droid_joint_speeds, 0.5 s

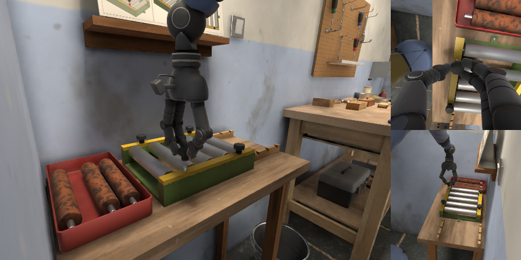R joints 140 1 -132 110 -37 34 -147, 644 110 129, 0 0 -100, 97 -26 0, 19, tips 0 -21 175, 15 21 178, -15 20 177. Torso joints 515. Base. Camera 391 475 298, 51 -82 -27, -84 -53 2

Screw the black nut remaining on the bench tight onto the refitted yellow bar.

[-0.04, -0.01, -0.01, 0.02, 0.01, -0.08, 0.01, 0.98, 0.000, 0.000, 0.000, 0.000, 0.000, 0.000, 0.000, 0.000, 0.000, 0.000, 0.000, 0.000, 0.000]
